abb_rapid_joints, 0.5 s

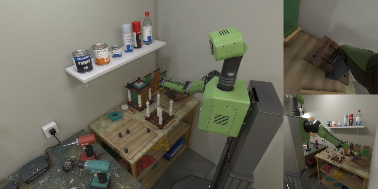R joints 28 41 42 -89 104, 385 -634 72, -2 1 -100, -65 -76 0, 42, tips 14 19 124, 23 76 125, 6 76 125, -10 38 59. Torso joints 772. Base. Camera 163 712 1067, 30 -76 -58, -94 -33 -5
MoveAbsJ [27.9,41.2,41.8,-88.7,104.2], vmax, fine, tool0;
g_MoveTo 41.7;
Set_thumb [14.4,19.1,124.2];
Set_index [23.3,75.7,125.3];
Set_middle [5.9,75.9,125.1];
Set_ring [-9.9,38.1,58.8];
Set_torso [771.5];
Set_base [0.0,0.0,0.0];

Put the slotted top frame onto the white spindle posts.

MoveAbsJ [27.5,42.5,46.0,-90.5,102.6], vmax, fine, tool0;
g_MoveTo 27.3;
Set_thumb [18.7,54.7,112.1];
Set_index [21.5,55.9,120.4];
Set_middle [5.5,57.1,119.1];
Set_ring [-9.9,38.0,58.7];
